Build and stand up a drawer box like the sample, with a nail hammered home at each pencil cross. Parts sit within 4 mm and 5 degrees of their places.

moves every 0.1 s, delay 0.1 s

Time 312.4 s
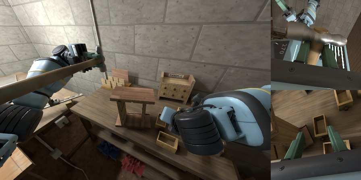C534 R530579322511562578592523469050e598533297 L462528341591500458501400502025e409556293 E496535

R449489505516491497500e444486521
R449488505517491497500
R452491503516490497500
R456494502515490497500
R462500501515490496500
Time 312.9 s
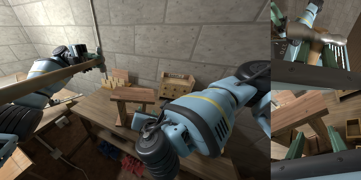C534 R504574324499536593597523493050e570530305 L462528341591500458501400502025e409556293 E496535

R468505500515489494500
R472509499514489493500
R475511498514489493500
R476513498513489493500e469502498 Le500499500
R476512499512490493500e470501497 Le500499500
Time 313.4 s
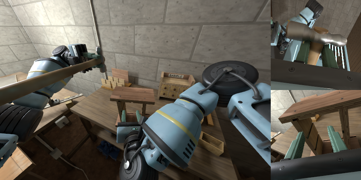C534 R488579324482511598598510517050e552531305 L462528341591500458501400502025e409556293 E496535

R478510504511492494500
R481508509509493496500
R487504515
R493502516501499499500
R498500511
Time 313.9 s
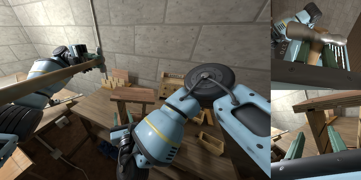C534 R479583329473500596596501527050e545532304 L462529341591500458501400502025e409556293 E496535

hold
hold
hold
hold
R500503508
R500505516
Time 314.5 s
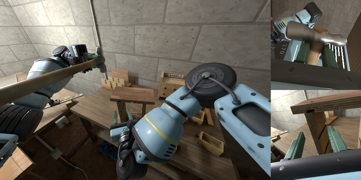C534 R479583332473500596596501527050e545532305 L462528341591500458501400502025e409556293 E496535

R499505521
R497503521500499500500
R496501517
R497500512e498498499
R499500506
